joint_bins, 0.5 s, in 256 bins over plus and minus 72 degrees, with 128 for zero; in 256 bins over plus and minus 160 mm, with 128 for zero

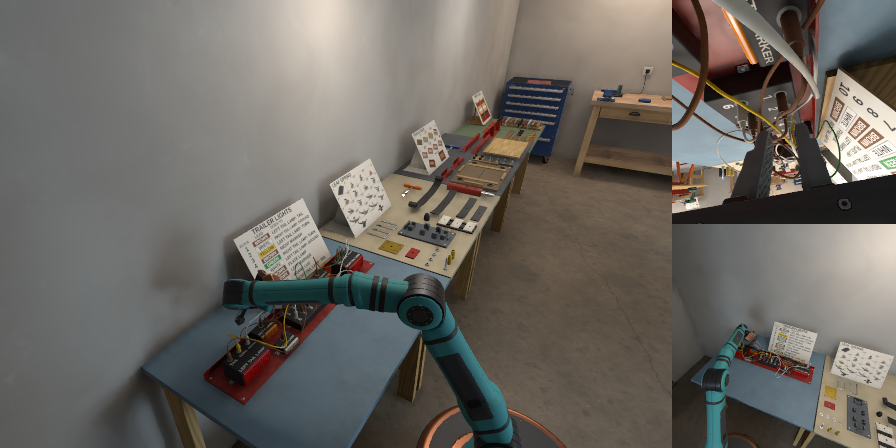R joints 15 24 78 -43 94 113, 771 -352 931, -41 -59 -70, 82 -57 0, 22. Base. Camera 584 721 1859, -2 -87 -49, -100 4 -1

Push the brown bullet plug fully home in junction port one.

133 125 119 147 128 119 51 128 128 128
